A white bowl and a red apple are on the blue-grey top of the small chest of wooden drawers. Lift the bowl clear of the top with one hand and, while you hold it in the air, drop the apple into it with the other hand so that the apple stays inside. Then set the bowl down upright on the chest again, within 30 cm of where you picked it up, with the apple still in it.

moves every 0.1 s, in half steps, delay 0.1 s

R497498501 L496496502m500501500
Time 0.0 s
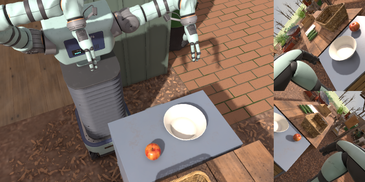C550 R446648409500600500536500407081t513490603i518589604m503590605e364610414 L542669437500600500464500593081t513510603i518411604m503410605e547656525

R504504493498498499500 L498502499497502501500t500494501i500506501m500506500
R516514482498496499500 L501508494491506499500t500489501i500511501m500512500
R530524469497494498500 L505516489487512499500t500488501i500512501m500512500
R542534458495492497500 L506524483484516499500t500488500i500511500m500512500
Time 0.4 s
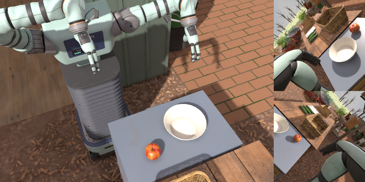C550 R449650406500600499538499407081t513490603i518589604m503590605e366611413 L542670436500600496467504594072t513503605i518419606m504418605e548659525

R547540449496490495500 L508530479478518501500t500489500i500511500m500512500
R550544446494488494500 L506532478477520500500t500488500i500511500m500512500
R552548445493488496500 L506534478477520500500t500487500i500511500m500512500
R553548444493488496500 L506534478477520500500t500495500i500502500m500501500
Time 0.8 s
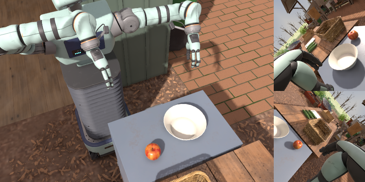C550 R461660394503600496545495411081t513490603i518589604m503590605e373620405 L544678431498598480481519596045t513490605i518432606m504433605e550675525

R553548444494488494500 L506534478477520500500t501484498i500509499m500504499
R553550444493488493500 L505534477477520500500t500499500i500504500m500503500
R552550445493488493500 L505534477476520501500t500496499i500505499m500503499
R552550445494486494500 L507536476474520500500t501485496i500512497m500508499
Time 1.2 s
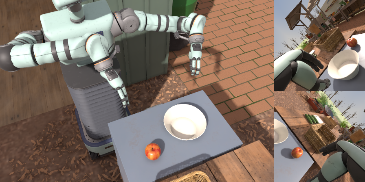C550 R471670383506600492552491415081t513490603i518589604m503590605e382632398 L546685425494594466494534594028t513479604i518439605m504437605e548694522

R552552445494486494500 L506536478475520499500t500497500i500502500m500501500
R551554447493488493500 L505536477477520500500t499504501i500497501e467576466
R551556447491488495500 L504536479477520500500t499510502e465568462
R550556449491488495500 L504536479477520500500e465560462
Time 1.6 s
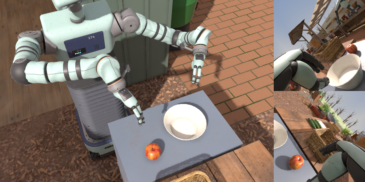C550 R485683369510599489560485422081t513490603i518589604m503590605e390645394 L548695419485584449509553584024t513477604i518442605m504440605e541713516

R547558449493488493500 L502536478477520500500
R546562451494488494500 L501538479477520500500
R540560459494490494500 L498534480478518498500
R530558467494490494500 L496530483481516500500
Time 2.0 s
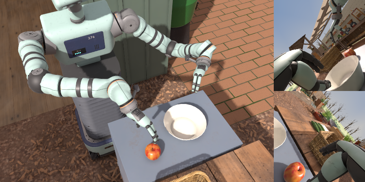C550 R496697358514598486567480428081t513490603i518589604m503590605e399658395 L548703413476574437521567571030t512482604i518439605m504439605e533724508

R518548478494492494500 L496524488486514501500
R509536489495494497500 L495516492488510500500
R502520497 L495508497494504499500
R497506501
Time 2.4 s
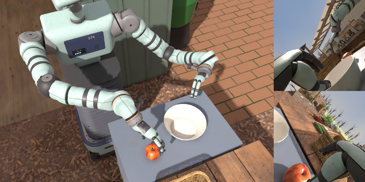C550 R500707353517597484570477432081t513490603i518589604m503590605e404667396 L548708410470567432527574562030t512482604i518439605m504439605e529729503

L499496502500500500500
R496496502
L497496501
hold
hold
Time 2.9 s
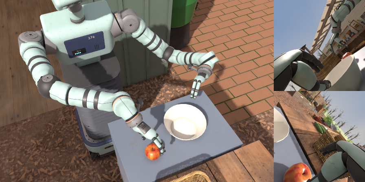C550 R500708353517597483570476433081t513490603i518589604m503590605e404668396 L548709410470567432527574561030t512482604i518439605m504439605e528730503

R495494504 L496494502
R495492504 L496492502
R493494503 L496494502
hold
hold
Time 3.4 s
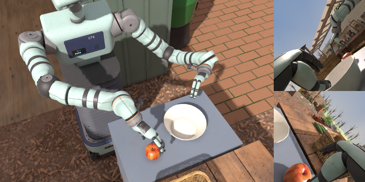C550 R500708353517597483570476433081t513490603i518589604m503590605e404667396 L547708410470567432527574561030t512482604i518439605m504439605e528729503

R499514502 L492516490t500498500i500502500m500501500
R499534502 L488538478t500497500m500500501
R497544501 L486550473t501491499i500506499m500502500
R497546501499500497500t500502501i500498501m500497500 L484552472t500496500i500505500m500504500
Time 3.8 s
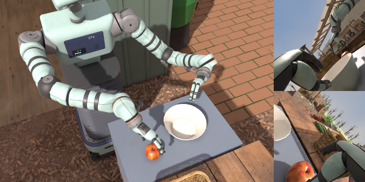C550 R500711353517597483570476432081t513490603i518589604m503590605e404670396 L547711409470567432527574561029t513481604i518440605m504440605e526731501

R498544503t500503501m500499500 L485548474t500497500m500505500
R498536503t500509503i500494502m500497501e509518508 L488542478t500498500i500502500m500502500
R496526502t500503501i500496501m500496500 L491530485t501490497i500506498m500503499
R496516502t500504500i500496500m500495500 L494520491t500497500i500503500m500504500
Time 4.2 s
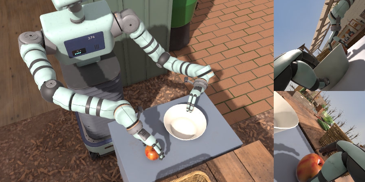C550 R501721353518597483570476432081t513492604i518587605m503588605e405675397 L544723402470567432527574561019t513476604i518445605m504443605e521735497

R496508502i500498500 L495508497t500497499i500503499m500502499
Ri500501499m500497500 Lt500493498i500506499m500504499
Rt500501501i500505499m500499500 L497496501t501485494i499511496m500505498
Rt500508502i500501500m500498500 Lt501488496i499508497
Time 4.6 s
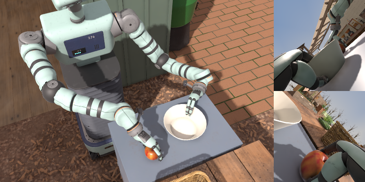C550 R501725353518597483570475433072t513497605i518580607m503583605e405676397 L543727401470567432527574561009t513470603i518450604m504447604e520736496

Rt500517501i500495501m500494500 Lt501490496i500507497m500504499
Rt501522500i500489501m500492500 Li500508497
Lt502489496i500509497m500504499
Rt501514499i499489501m500496500
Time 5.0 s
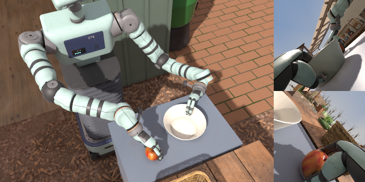C550 R500725353518597483570475433063t513505606i518580607m504579605e405676397 L543727400470567432527574561001t513465602i517453603m504450604e520736496

Rt501514499i499488500m500495500
Rt500514498 Lt501488496i499510497m500505499
Rt500515498 Lt501488495
Rt500516498i500489500m500495499 Lm500505498
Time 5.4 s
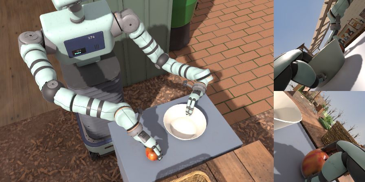C550 R501725353518597483570475433056t513507606i518577607m503575606e405676397 L543727400470567432527574561000t513465602i517454604m503450604e520736496

R496492502t501518498i500488499m500494499 L497494501t502487495i500511496m500506498
R498474503 L497482501
R498450503 L497466501e506494490
R497420505 L496450502t502484493i500509496
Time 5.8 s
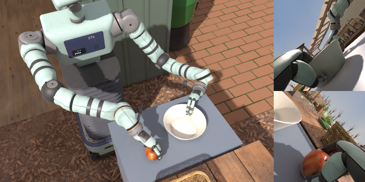C550 R501724353518597483570475433056t513507605i518576606m503574605e405675397 L543727400470567432527574562000t513466603i517455604m503451604e520735496

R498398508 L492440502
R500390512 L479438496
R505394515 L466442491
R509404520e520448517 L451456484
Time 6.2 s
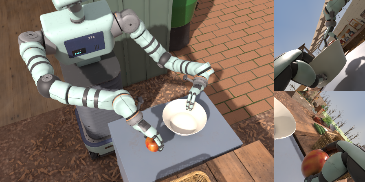C550 R501704354518597483570475432055t513507605i518575606m503574605e404665396 L541715400470567432527574562000t513466603i518455604m503452605e523733496

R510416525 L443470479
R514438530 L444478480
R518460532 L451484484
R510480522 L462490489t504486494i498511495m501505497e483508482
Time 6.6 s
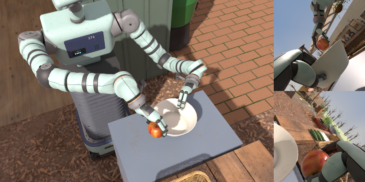C550 R504687358518597483570475432055t513507605i518575606m503574605e408655400 L532709396470567432527574562000t512465602i518456604m503452605e522733494

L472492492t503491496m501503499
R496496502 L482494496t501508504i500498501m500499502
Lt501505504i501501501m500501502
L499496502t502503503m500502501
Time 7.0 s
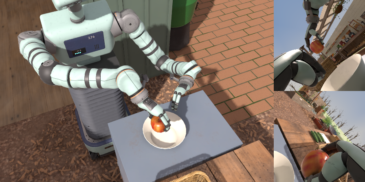C550 R506684361518597483570475432055t513507605i518575606m503574605e409654401 L525707394470567432527574561000t511460601i516456604m504455603e520734492

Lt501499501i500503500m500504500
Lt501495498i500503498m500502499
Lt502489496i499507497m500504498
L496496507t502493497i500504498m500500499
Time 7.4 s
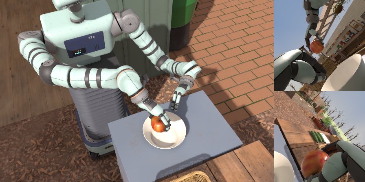C550 R507684361518597483570475433055t513507605i518575606m503574605e409654401 L525707393470567432527574561000t512464604i518456605m504457605e520734492

L498498515t501505500i500495500m500492500
L499500525t501516501i500486501m500485501
L498500534t501518501i500485501
L497498531t500514501m500490501
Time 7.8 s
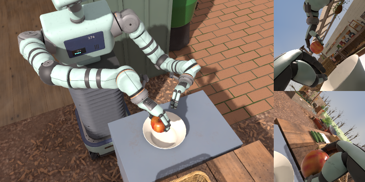C550 R506684361518597483570475433055t513507605i518575606m503574605e409654401 L525708397470567432527574561010t513470604i518449605m504448605e520735494

L498498522m500495500
L498498511
hold
hold
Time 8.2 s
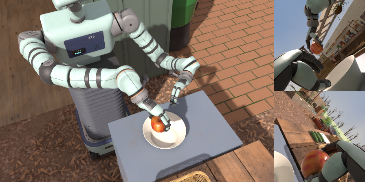C550 R506684361518597483570475433055t513507605i518575606m503574605e409654401 L525708401470567432527574561028t513481605i518441606m504441605e520736499

hold
L493518493t500498500i500502500m500501500
L487538483m500502500
Rt501519498i498488500m501494499 L485550474
L484554472t500497500i500504500m500503500e464518478
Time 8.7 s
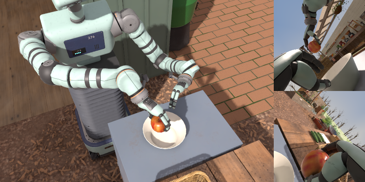C550 R506684362518597483570475433055t513507605i518575606m503574605e409654401 L524713399470567432527574561026t513480605i518442606m504441605e517737498

L485550474t500497499i500503499m500501499e467516477
L488540478t500491498i500507498m500503499e474510482
L491530485t500496500i500504500m500505500
L492520490m500504501
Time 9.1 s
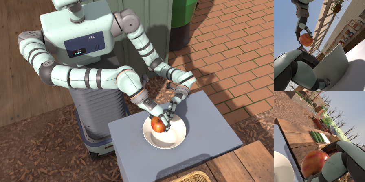C550 R506684361518597483570475433055t513507605i517575606m503574605e409654401 L521724393470567432527574561019t513476604i518446605m504444605e510741494

Lt500501501i500499501m500501501
Lt500495498i500503498m500500499
L497498501t501490496i500507497m500502498
Lt502485494i499510496m500504498
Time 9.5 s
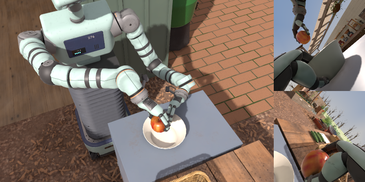C550 R506684361518597483570475433055t513507605i517575606m503574605e409654401 L520727392470567432527574561014t513473604i518447605m504447605e509741493

Lt502487495i499509497
Lt501490497i499508498m500504499
Li500508497
Li500509497
